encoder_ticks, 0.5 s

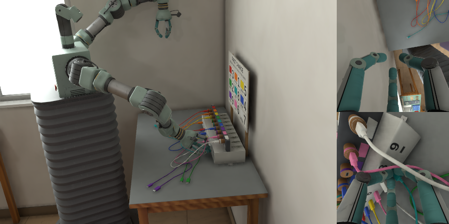R joints 70 50 -123 98 17 -71 -35, 571 -382 43, 76 -25 -59, -56 21 -80, 8, tips 0 -8 143, 13 3 145, -13 3 145. L joints 129 10 -132 43 -84 122 -110, 600 176 527, 0 0 -100, 0 -100 0, 30, tips 0 23 147, 20 -11 147, -20 -11 147. Torso joints 444. Camera -118 -1737 902, 32 86 -39, 93 -37 -7
2845,2616,653,3163,2236,1244,1652,8,0,-8,143,13,3,145,-13,3,145,3515,2166,549,2540,1092,3442,793,30,0,23,147,20,-11,147,-20,-11,147,444

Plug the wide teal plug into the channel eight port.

2855,2625,648,3198,2280,1235,1628,0,0,0,138,-5,-3,134,5,-3,134,3516,2167,550,2542,1092,3441,795,31,0,23,147,20,-12,147,-20,-12,147,444
